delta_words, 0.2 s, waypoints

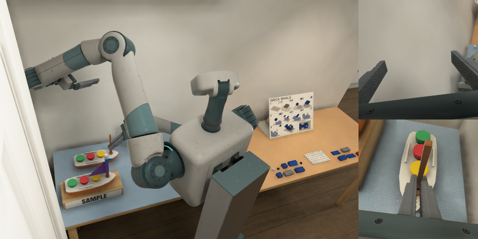R -263 1220 1191, -69 66 -29, -38 0 92, 7. L -337 677 1122, 49 27 83, 72 41 -56, 128. Camera 1317, 7 63 77, 99 -11 0

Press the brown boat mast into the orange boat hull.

R right 1 down 8 cw 1 close 7 L right 0
